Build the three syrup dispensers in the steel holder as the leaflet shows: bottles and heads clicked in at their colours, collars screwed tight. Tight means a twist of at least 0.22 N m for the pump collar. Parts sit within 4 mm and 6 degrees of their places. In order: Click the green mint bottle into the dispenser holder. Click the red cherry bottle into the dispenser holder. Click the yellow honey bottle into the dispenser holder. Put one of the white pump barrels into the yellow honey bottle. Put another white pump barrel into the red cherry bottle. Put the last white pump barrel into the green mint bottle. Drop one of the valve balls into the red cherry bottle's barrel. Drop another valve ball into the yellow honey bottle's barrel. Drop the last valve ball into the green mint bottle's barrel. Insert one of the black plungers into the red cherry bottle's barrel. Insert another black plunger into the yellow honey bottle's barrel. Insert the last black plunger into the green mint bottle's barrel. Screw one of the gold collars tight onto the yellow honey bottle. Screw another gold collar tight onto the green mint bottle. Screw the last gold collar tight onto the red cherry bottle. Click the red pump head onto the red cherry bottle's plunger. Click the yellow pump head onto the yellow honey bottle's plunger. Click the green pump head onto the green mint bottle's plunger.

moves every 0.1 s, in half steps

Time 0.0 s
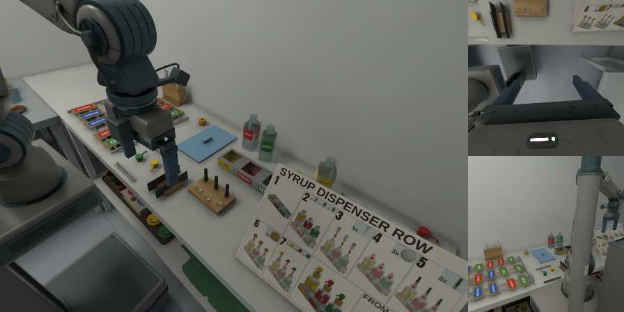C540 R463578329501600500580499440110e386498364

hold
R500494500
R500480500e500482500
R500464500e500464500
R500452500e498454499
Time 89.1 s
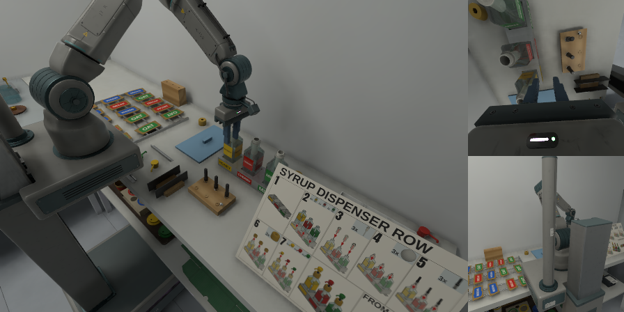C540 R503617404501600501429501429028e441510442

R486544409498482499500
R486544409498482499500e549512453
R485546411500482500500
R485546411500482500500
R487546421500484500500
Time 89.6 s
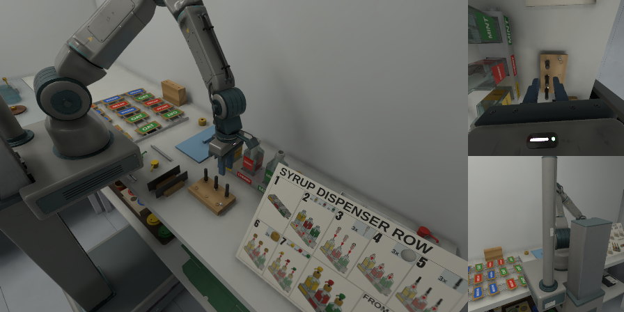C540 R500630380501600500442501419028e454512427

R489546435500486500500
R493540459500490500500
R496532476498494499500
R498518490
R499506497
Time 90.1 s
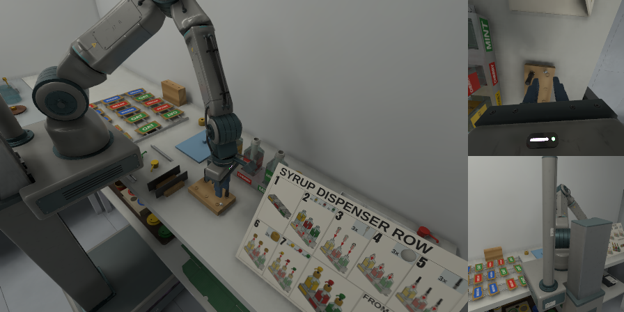C540 R498639369501600500449500414028e462517418

hold
hold
R501512503500486500500
R500528504501472503500
R499542502501470503500e520522490
R499548502500476500500
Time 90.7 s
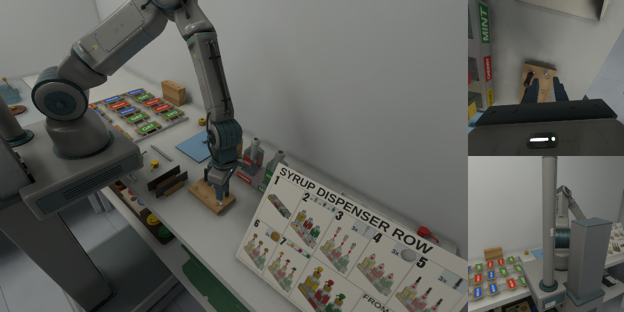C540 R498645369500600500463500407028e465519416

R499548502
R500544500500496500500
R500536500
R499526502
R500514500
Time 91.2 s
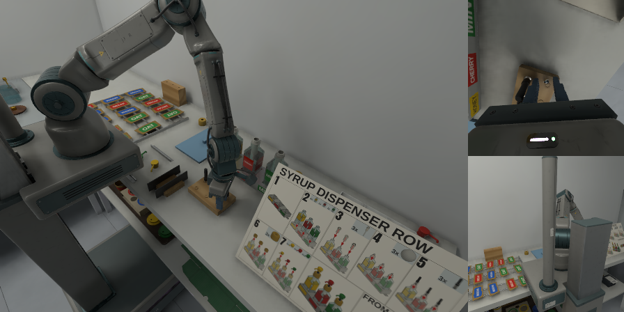C540 R498655370500600500468500405028e470526413

R500508500
hold
hold
R500500500500500500471
hold
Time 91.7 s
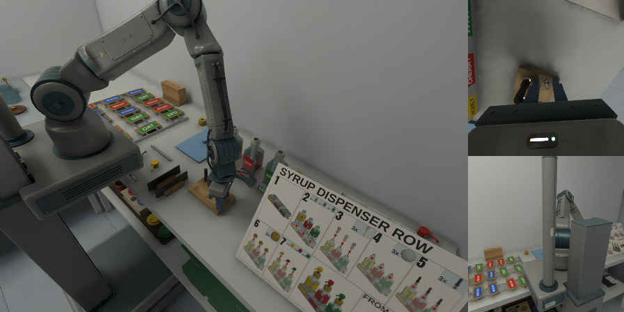C540 R498657370500600500468500405011e470526412

hold
hold
hold
hold
R500496500
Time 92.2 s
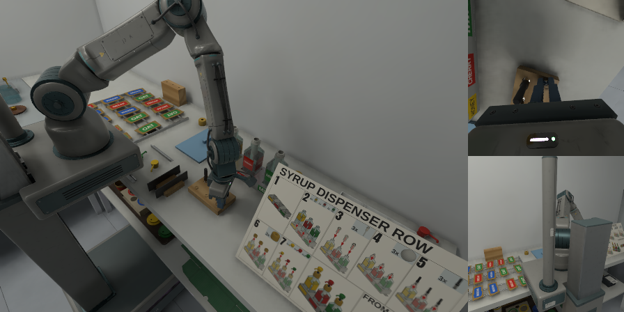C540 R498657370500600500468500405009e470526413

R500474500
R504448502
R514424509e466460530
R526408515e460460538
R542404523e460466538
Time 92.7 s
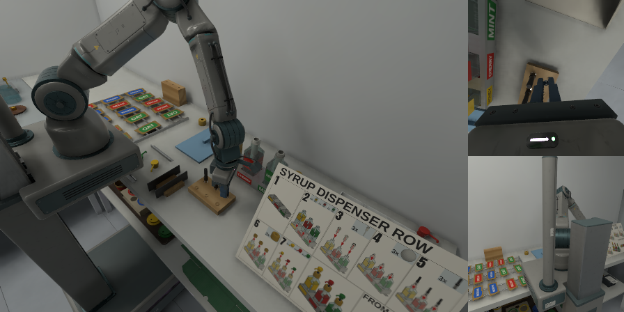C540 R501641371500600500468500405009e463518418

R554408526e467476533
R565416531e477486529
R571424536e486496524
R577430539e495504520
R580436541e504510515
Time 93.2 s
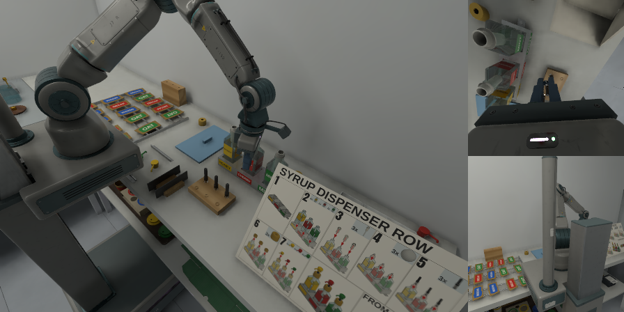C540 R518619380500600500468500405009e458515425

R582440542e511516510
R584446542e516522503
R580454541501498498500e521528497
R573466537e525530494
R553490528
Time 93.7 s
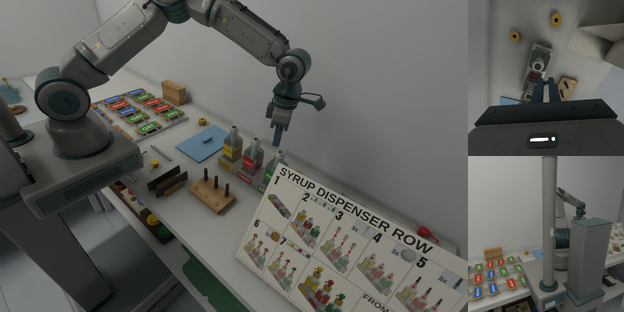C540 R539605391500600500469500405009e463522426

R532510516
R514512507
hold
hold
hold
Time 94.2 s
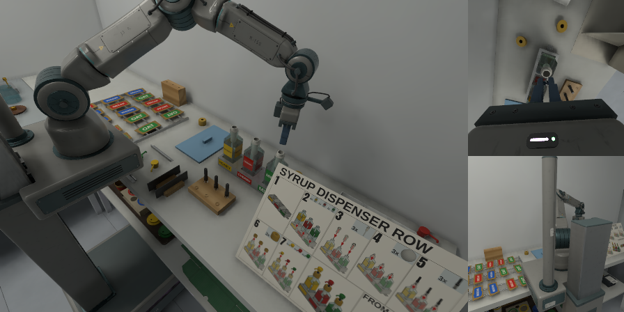C540 R544606394500600500469501405009e465525425

R499518497
R499534497
R500540500
R500532500
R500524500
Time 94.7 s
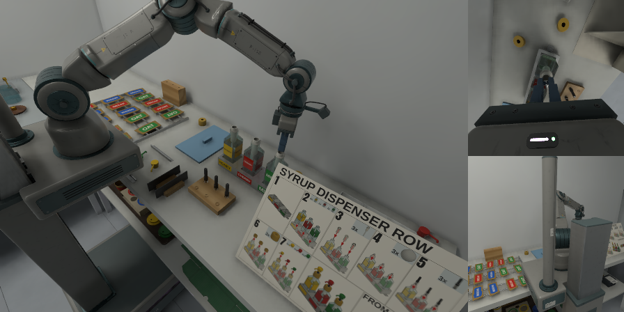C540 R544614393500600500469500405009e467527426

R500516500
R500508500
R498502499
hold
hold
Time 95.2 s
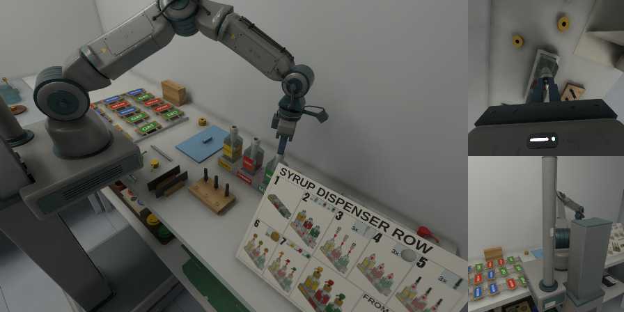C540 R544616393500600500469501405009e467528426

R500500500500500500514
hold
hold
hold
R500498500
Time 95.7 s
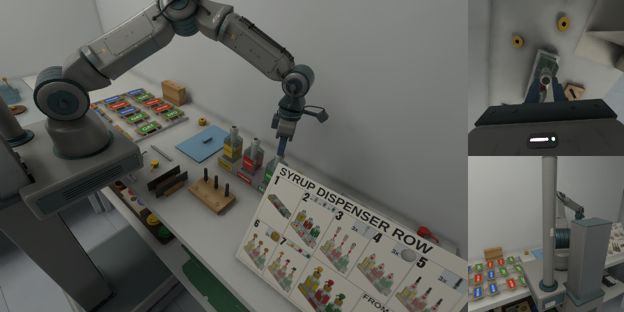C540 R544616393500600500469501405023e467528426

R498486499
R490476497498500499500
R464486487497500496500
R435500478497500492500e460454519
R418512472497500492500e454450518
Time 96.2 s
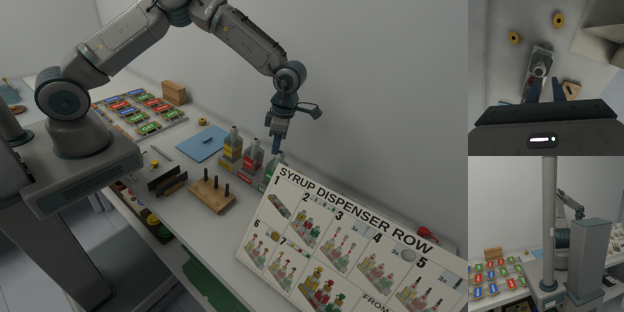C540 R536614390503600499469500405023e462521428

R414520472497500492510e455452510
R414526470497500492500e459456503
R416528471497502492500
R418534472497502492500
R424542473497500492500
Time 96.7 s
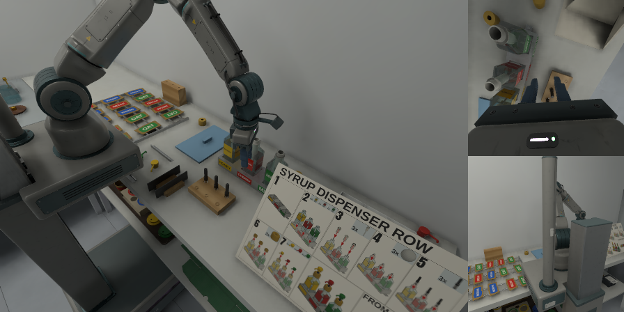C540 R514621383512599497468501405033e451510427

R436546476496500494500
R451548483496500494500
R471544491
R486536493499500497500
R495520497
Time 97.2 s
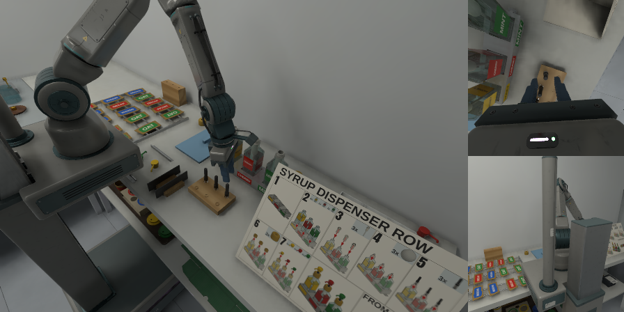C540 R503633379517598495468500405033e452507420

R498506499
hold
hold
hold
hold
R501520503
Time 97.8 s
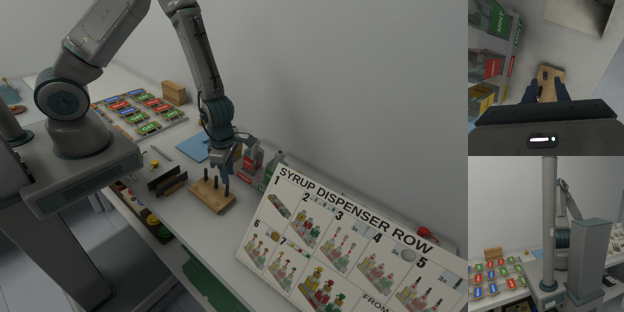C540 R502633378517598494468500405033e452507420

R502542505
R503548504e529528494
R501542503e528524493
R500534500
R500524500
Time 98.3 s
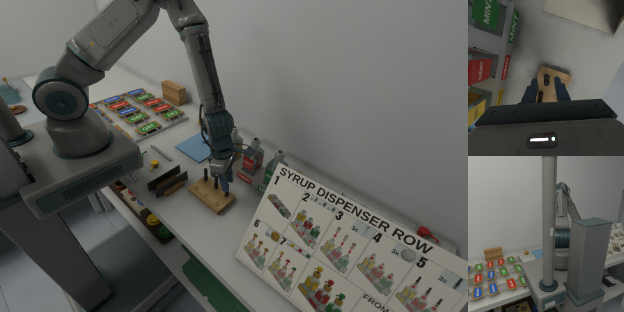C540 R503644379517598494468500405033e459513417

R500514500
R500508500
hold
hold
R497500501500500500466
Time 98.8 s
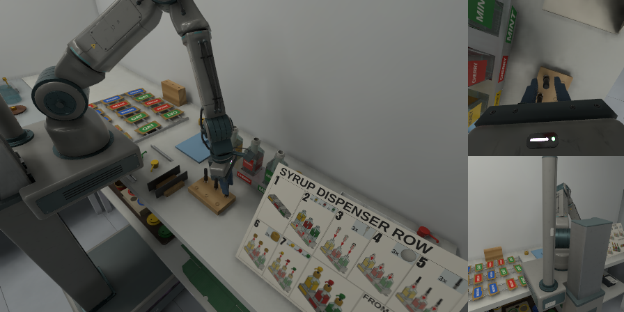C540 R503647379517598494468500405033e461514416

hold
R500500500
hold
hold
hold
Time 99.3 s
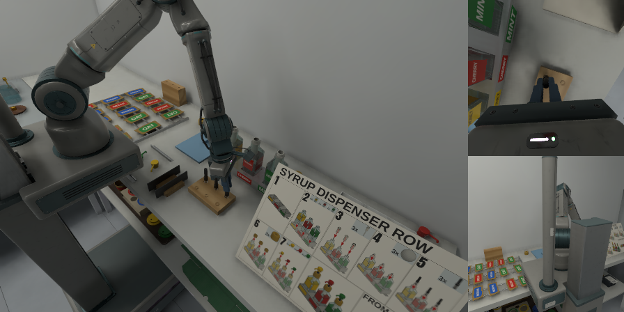C540 R503647379517598494468500405010e461514416

R500478500
R500452500
R503426504
R505410507
R514404518
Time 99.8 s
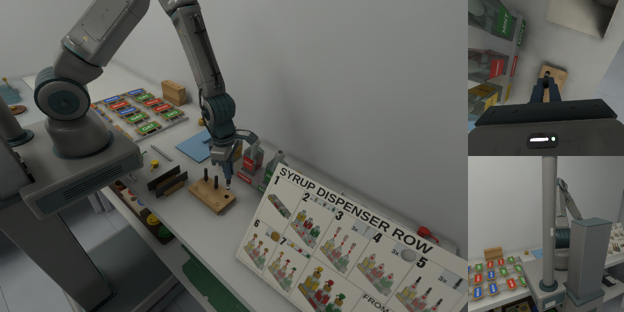C540 R503630380517598495468500405010e452507421

R520406527e444474544
R528412538e452484546
R537418547
R543424554
R545432559
